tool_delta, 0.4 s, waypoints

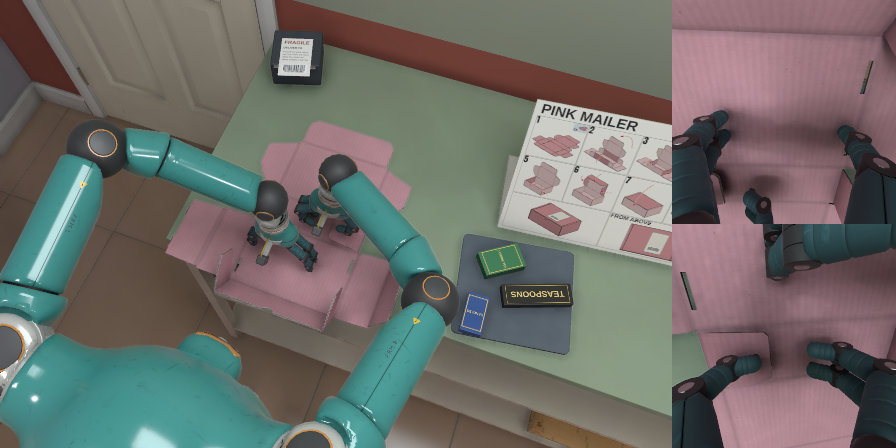R -47 1213 595, -13 99 4, -93 -13 35, 44, tips 0 -31 130, 12 30 131, -12 30 131. L -142 1215 533, 1 100 1, -92 0 38, 120, tips 0 69 145, 12 -68 146, -12 -68 147. Base. Camera 1232, -2 90 44, 100 2 0

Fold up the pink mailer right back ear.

R499500506500500500502t500499500i500500500m500500500 L501501512498501500485t500493502i500505502m500500500 B500500500
